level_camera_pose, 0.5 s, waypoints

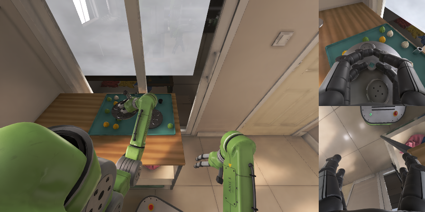R 252 614 174, 0 100 0, -91 0 42, 126, tips 18 -74 147, 18 74 147, -18 74 147, -18 -74 147. L -228 534 520, -69 56 45, 54 -1 84, 0, tips 18 7 142, 18 -4 141, -18 -17 145, -18 17 145. Base. Head 25 46. Camera 674, 0 72 70, 100 0 0
R563653293500600500409500542126t500500500i500500500m500500500r500500500 L443633380431556545554499584000t500500500i500500500m500500500r500500500 B500500500 E500500

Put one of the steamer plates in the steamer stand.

L399623360417556505507500600000t500493496i500510494m500524489r500476489 E499500
